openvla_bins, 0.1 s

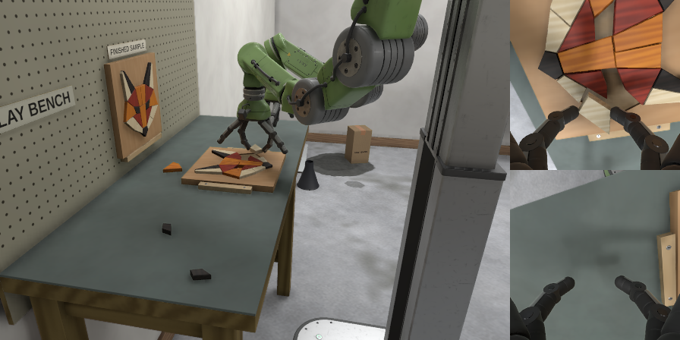R 70 -148 1317, -1 92 40, -44 35 -82, 126, tips 18 -103 129, 18 104 128, -18 31 147, -18 -33 147. L -3 -63 1147, 0 92 39, -91 -16 38, 126, tips 18 103 128, 18 -103 128, -18 -26 147, -18 26 147. Base. Camera 449, 0 -92 -39

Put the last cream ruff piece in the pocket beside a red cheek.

128 128 128 128 128 128 255 128 128 128 128 128 128 128 128 128 128 128 128 129 128 129 128 126 127 255 128 128 128 128 128 128 128 128 128 128 128 128 128 128 128
